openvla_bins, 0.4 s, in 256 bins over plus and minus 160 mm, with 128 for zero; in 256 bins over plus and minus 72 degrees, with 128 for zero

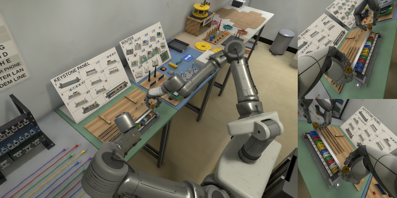R 25 41 1237, -5 70 71, -97 -19 13, 29, tips 15 28 134, 25 73 136, 7 74 136, -11 43 71. L -126 168 1102, -5 71 70, 24 69 -68, 29, tips 15 -28 134, 26 -73 135, 6 -73 135, -11 -43 71. Base. Camera 995, 5 -71 -71

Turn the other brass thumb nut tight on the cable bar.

129 128 129 130 103 103 71 128 128 128 128 128 128 128 128 128 128 128 128 129 127 128 130 103 103 69 128 128 128 128 128 128 128 128 128 128 128 128 128 128 128
